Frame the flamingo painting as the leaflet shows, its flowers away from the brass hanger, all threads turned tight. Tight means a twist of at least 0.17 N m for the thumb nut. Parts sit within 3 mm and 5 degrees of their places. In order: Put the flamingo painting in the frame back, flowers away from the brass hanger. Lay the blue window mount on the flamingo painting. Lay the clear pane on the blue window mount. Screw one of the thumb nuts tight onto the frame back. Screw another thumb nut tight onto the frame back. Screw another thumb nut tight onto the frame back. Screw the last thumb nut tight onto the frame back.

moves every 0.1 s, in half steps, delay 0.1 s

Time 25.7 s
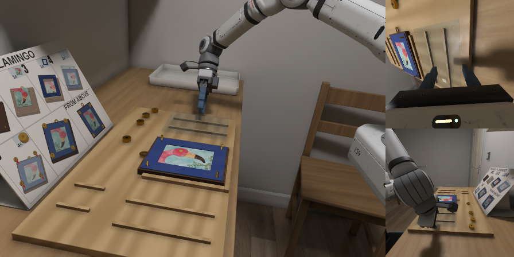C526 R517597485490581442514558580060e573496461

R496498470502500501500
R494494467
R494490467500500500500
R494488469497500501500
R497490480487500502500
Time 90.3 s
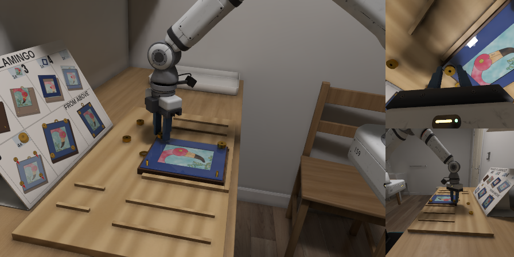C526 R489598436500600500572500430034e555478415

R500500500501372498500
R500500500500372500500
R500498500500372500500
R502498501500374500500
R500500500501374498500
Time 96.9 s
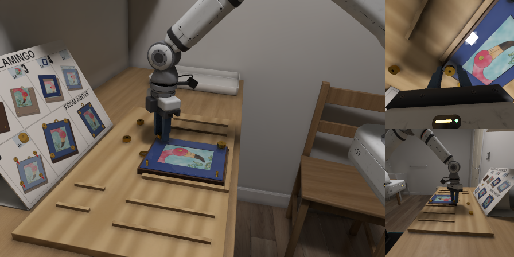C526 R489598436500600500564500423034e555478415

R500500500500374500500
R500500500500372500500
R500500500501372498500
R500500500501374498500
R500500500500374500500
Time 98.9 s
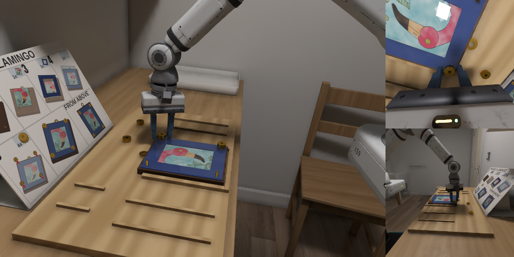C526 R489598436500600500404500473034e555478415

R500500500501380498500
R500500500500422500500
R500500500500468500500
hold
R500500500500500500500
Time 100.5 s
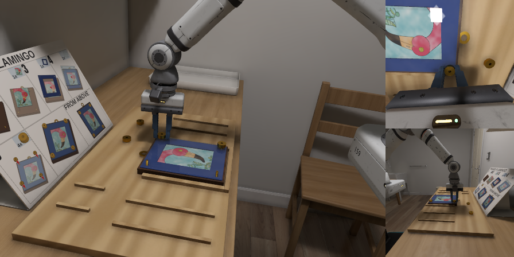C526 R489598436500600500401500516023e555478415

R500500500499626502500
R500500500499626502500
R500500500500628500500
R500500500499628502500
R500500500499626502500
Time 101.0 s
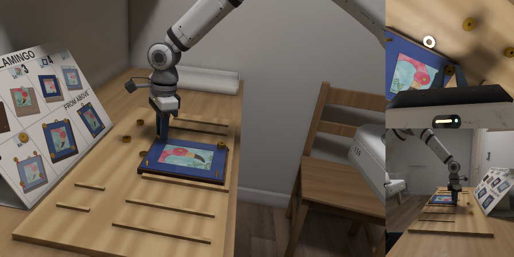C526 R489598436500600500470500595023e554478415

R500500500499626502500
R500500500500626500500
R500500500500628500500
R500500500499628502500
R500500500499626502500
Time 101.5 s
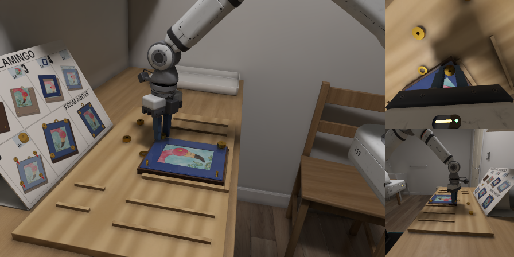C526 R489598436500600500571500570023e554478415

R500500500499626502500
R500500500499628502500
R500500500499628502500
R500500500499626502500
R500500500501626503500
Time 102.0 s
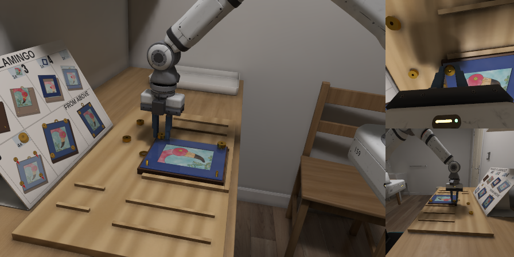C526 R489598436501600500598499479023e554478415

R500500500501626503500
R500500500501628503500
R500500500499628502500
R500500500499618502500
R500500500500578500500
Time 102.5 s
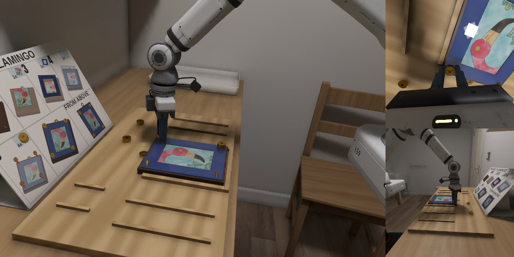C526 R489598436500600500515500401023e554478415

hold
R500500500500506500500
hold
hold
R500500500500484500511
R500500500500464500500
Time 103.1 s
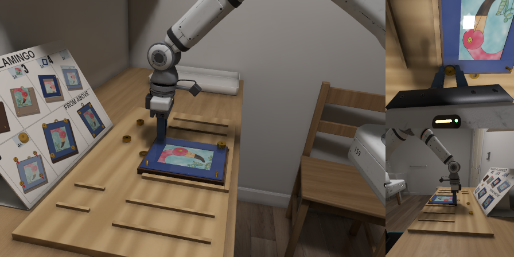C526 R489598436500600500491500400023e554478415

R500500500500428500500
R500500500500396500500
R501500498500378500500
R501500498500374500500
R500498500500374500500
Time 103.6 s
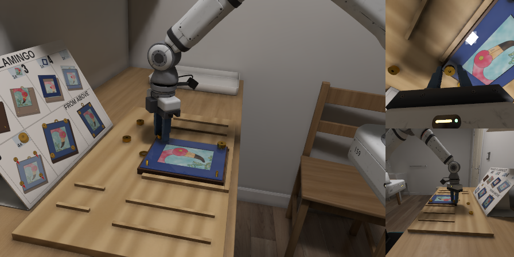C526 R489598436500600500564500423034e554478415

R500498500503374499500
R500498500503374499500
R500500500501374498500
R500500500498374499500
R502500501500374500500
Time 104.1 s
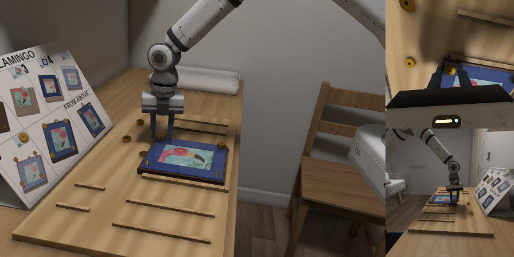C526 R488598436500600500598500521034e554478415

R502500501500374500500
R500498500501376498500
R500500500501376498500
R500500500501374498500
R500500500500374500500
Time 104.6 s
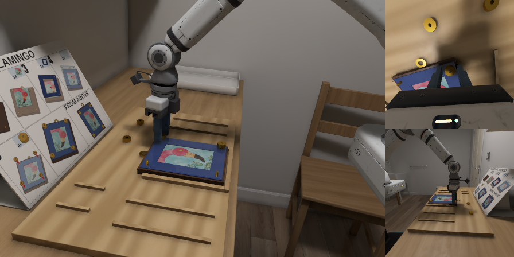C526 R489598436500600500527500596034e554478415

R500500500500374500500
R500500500500374500500
R500498500503374499500
R500498500503374499500
R501500498501374498500
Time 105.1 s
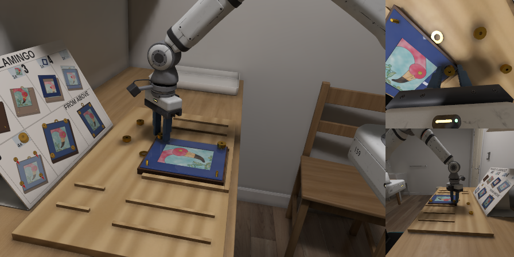C526 R488598436500600500427500568034e554478415

R502500501500374500500
R502500501500382500500
R500498500500424500500
R500498500500468500500
R500500500
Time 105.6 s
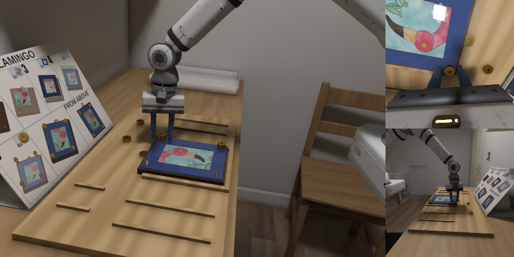C526 R488598436500600500401500487034e555478415

hold
hold
R500500500500516500481
R500500500500536500500
R500500500500572500500
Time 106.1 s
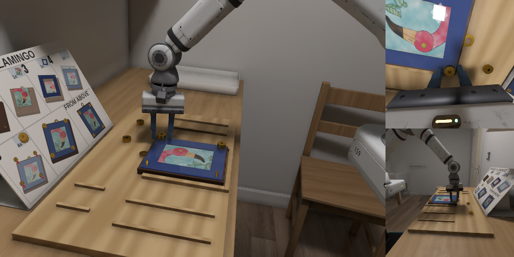C526 R489598436500600500400500492030e555478415

R500500500500604500500
R500500500500622500500
R500500500499626502500
R500500500499626502500
R500500500499626502500
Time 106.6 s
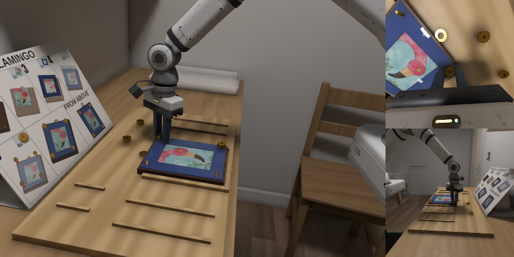C526 R489598436500600500434500575023e554478415

R500500500499626502500
R500500500499626502500
R500500500499626502500
R500500500499626502500
R500500500499626502500
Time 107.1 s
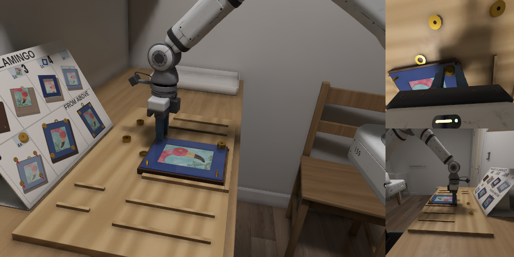C526 R489598436500600500537500593023e554478415

R500500500499626502500
R500500500499626502500
R500500500499622502500
R500500500500486500500
hold
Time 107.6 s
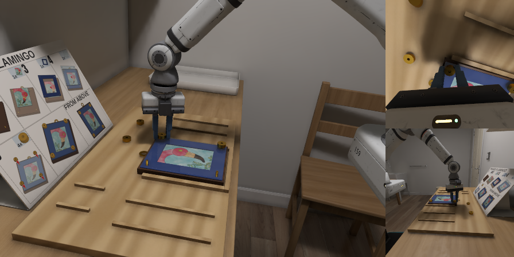C526 R489598436500600500599500517024e554478415

hold
hold
hold
R500500500500526500500
R500500500500554500500
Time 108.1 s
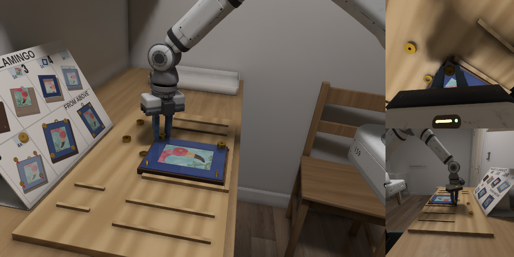C526 R489598436500600500588500547023e554478415

R500500500500572500500
R500500500499572502500
R500500500499568502500
R500500500499560502500
R500498500500538500500
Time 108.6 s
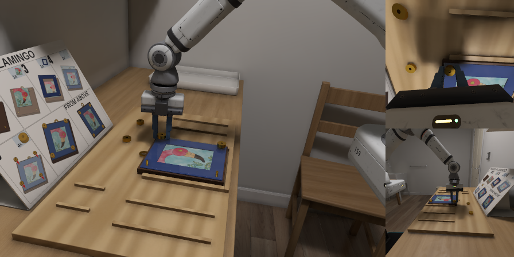C526 R489598436500600500600500492024e554478415

hold
hold
hold
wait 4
R500496500500512500500
R500496500500522500500
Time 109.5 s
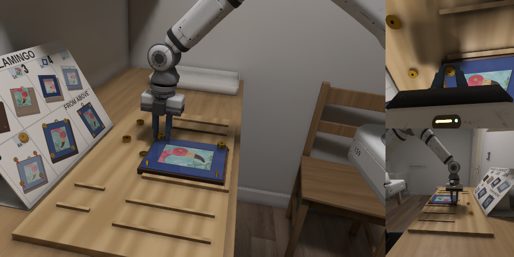C526 R489598436500600500598500481023e554478415

R500496500500520500500
hold
hold
R498498499501502503516
hold
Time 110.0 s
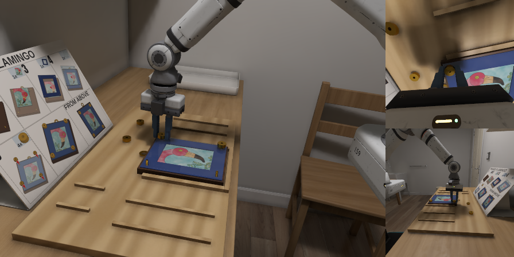C526 R489598436501600500596500471023e554478415

hold
hold
R502498501500498500500
R499480506500490500500
R491462516499476497500
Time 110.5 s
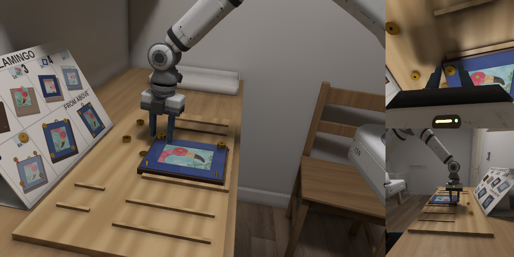C526 R488598436499600501596501472039e555478415

R478454536499446497500
R466462552499420497500
R459478564500406500500
R456490570500402500500
R454500573498402499500
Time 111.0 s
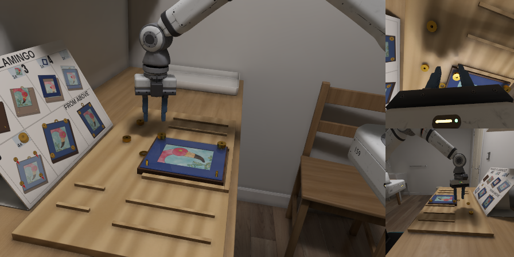C526 R481589447500600500596500529039e555480419

R453504572498402499500
R457516568500402500500
R462524559500406500500
R472528546500424500500
R480524532500446500500
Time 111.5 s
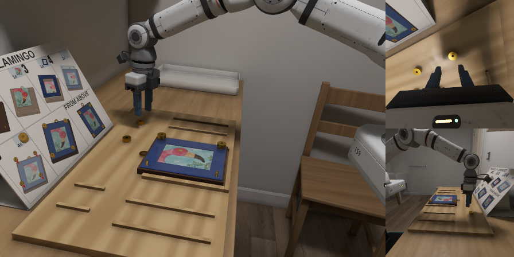C526 R471592464501600499543501590039e549498428

R488514516501472503500
hold
R499500502500498500500
hold
R500500500500500500500
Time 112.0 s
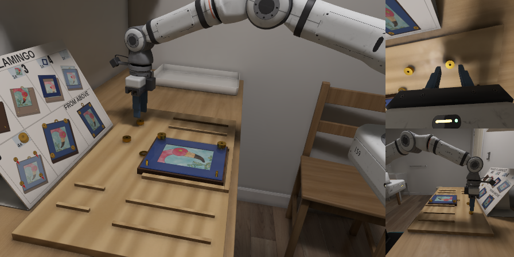C526 R468595467501600499525501597039e548506431

R500508500
R502524501
R502538501
R502542501
R500530500
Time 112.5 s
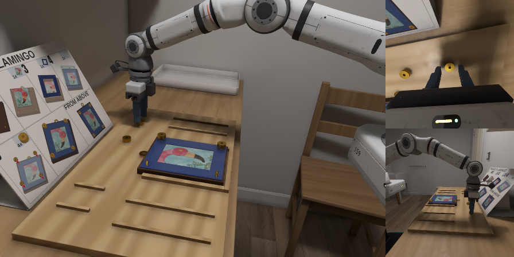C526 R469600467501600499526501597039e547508431

hold
hold
hold
R500500500500500500460
R500500500
hold
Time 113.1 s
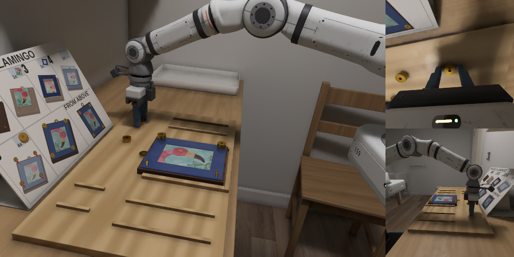C526 R468603467500600499526501597036e547511431

hold
hold
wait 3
R500474500500490500500
R501448498500474500500
R503432490500444500500
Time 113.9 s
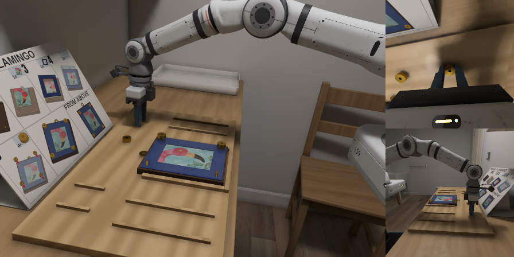C526 R468602467501600499524501597023e547510431

R506438478500418500500
R510460453500402500500
R516480431500398500500
R518494414500398500500
R518496414500398500500
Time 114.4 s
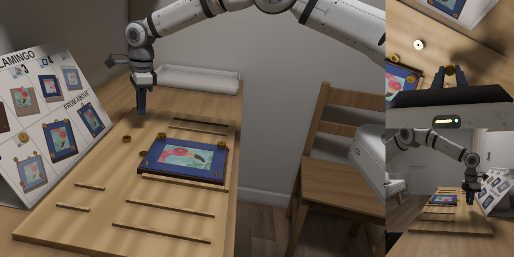C526 R470590459500600499457501590023e549496426

R519498412500398500500
R519498412500398500500
R519500412500398500500
R518500414500398500500
R518500414498398499500
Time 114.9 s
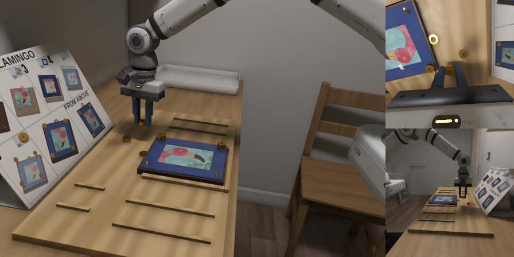C526 R475590437500600500403500524023e551483415

R519498412498398499500
R519498412500398500500
R519498412500398500500
R519502417500398500500
R517508425500404500500
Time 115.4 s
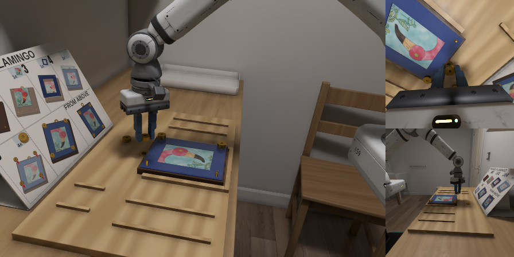C526 R480590415500600500420500439023e553476403

R513518443500422500500
R509522464500444500500
R504518484498470499500
R502508497498488499500
R500500500
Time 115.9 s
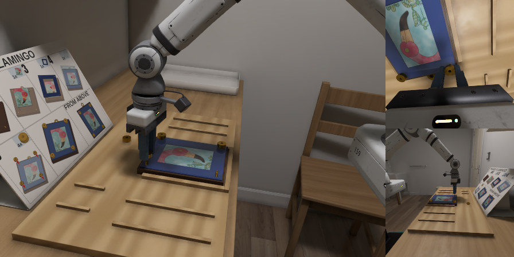C526 R483594402500600500468500405023e553475397

hold
hold
R500500500
R500500500502498501500
R498504499
R499508497
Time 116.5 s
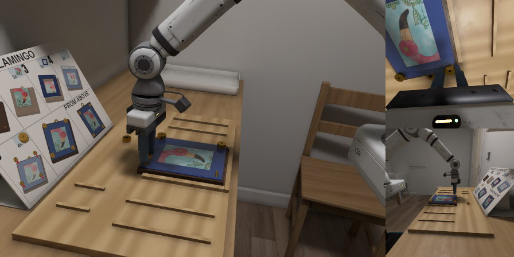C526 R483594403501600500470500405023e553476397

R500510500
R500510500
R500508500
R500506500
hold
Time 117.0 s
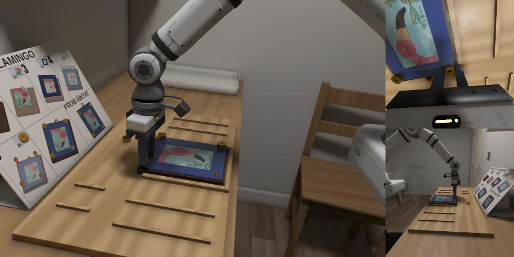C526 R482597402500600500470500404023e552477396

hold
R500500500499514502500
R500500500499536502500
R500498500500572500500
R500498500500604500500
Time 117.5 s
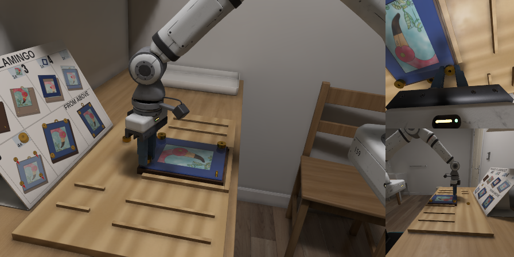C526 R482597402500600500455500411023e552477397

R500500500500622500500
R500500500499626502500
R500500500499626502500
R500498500500626500500
R500498500500626500500
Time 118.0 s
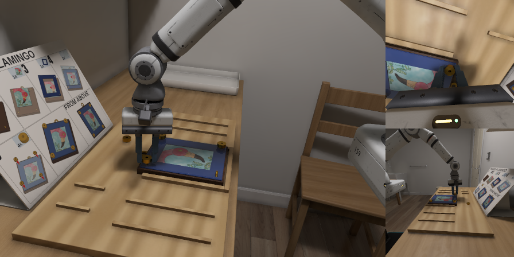C526 R482597402500600500400500494023e552477397

R500500500500626500500
R500500500499626502500
R500500500499626502500
R500500500499626502500
R500498500500626500500
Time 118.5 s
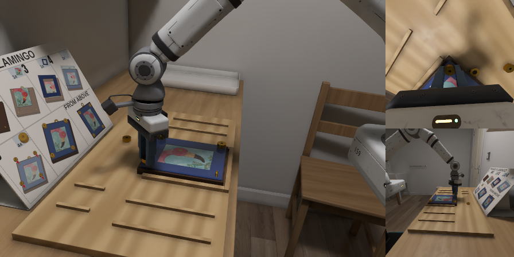C526 R482597402500600500440500580023e552477396

R500498500500626500500
R500498500499626502500
R500498500499626502500
R500498500499626502500
R500498500499626502500
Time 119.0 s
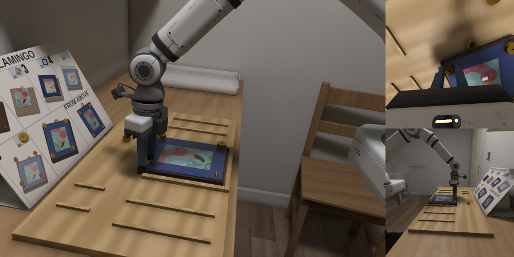C526 R482597402500600500553500585023e552477397

R500498500499626502500
R500498500499628502500
R500498500499628502500
R500498500499626502500
R500498500499626502500
